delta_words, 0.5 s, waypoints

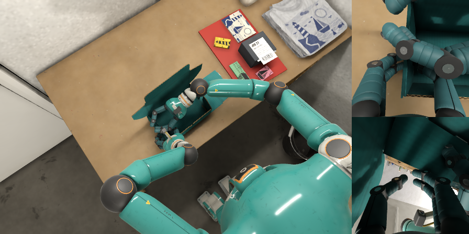R -81 1004 221, -74 35 -57, 67 44 -59, 9, tips 0 -14 145, 12 12 146, -12 13 147. L -48 1072 200, -39 80 45, 77 1 64, 10, tips 0 11 142, 12 -16 145, -12 -16 145. Base. Camera 1112, 0 97 25, 100 0 0

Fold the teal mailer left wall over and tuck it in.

R right 2 down 23 away 3 tipaway 1 tipright 1 open 11t500500500i500520505m500500500 L right 1 down 3 away 1 tipaway 0 close 10t500481489i500515495m500518493
